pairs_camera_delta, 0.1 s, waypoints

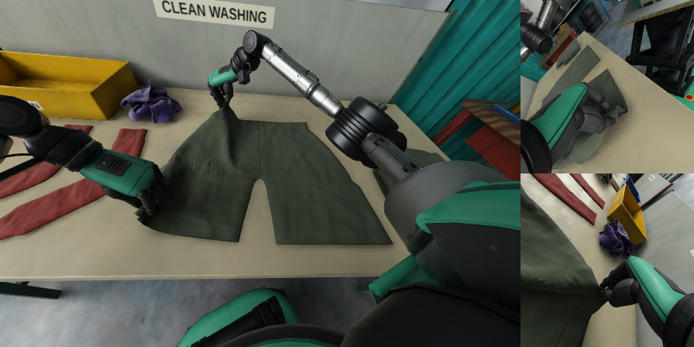R -132 -240 603, -11 47 88, -99 -17 -4, 0, tips 14 36 125, 21 50 126, 2 50 126, -12 47 122, -28 49 110. L -237 73 374, -4 64 77, -99 -11 4, 0, tips 15 -35 125, 23 -51 126, 2 -50 127, -13 -47 122, -28 -49 109. Base. Head -26 40. Camera 1224, 9 -63 -77

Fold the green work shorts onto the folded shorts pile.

R: position x=+1 y=-1 z=-1 rotation rx=-0.1 ry=+0.8 rz=-0.2 grip=+1 thumb thumb_x=+6 thumb_y=+42 thumb_z=-22 index index_x=-3 index_y=-24 index_z=-12 middle middle_x=+3 middle_y=-13 middle_z=-7 ring ring_x=+0 ring_y=+0 ring_z=+0 little little_x=+0 little_y=+0 little_z=+0 | L: position x=+3 y=-4 z=-7 rotation rx=+0.1 ry=+0.2 rz=-0.9 grip=-1 thumb thumb_x=+2 thumb_y=-26 thumb_z=-10 index index_x=-3 index_y=+11 index_z=-5 middle middle_x=+2 middle_y=+9 middle_z=-4 ring ring_x=+0 ring_y=+0 ring_z=+0 little little_x=+0 little_y=+0 little_z=+0 | base forward=+0 left=+0 turn_left=+0.0 | head pan=-0.4 tilt=-0.2
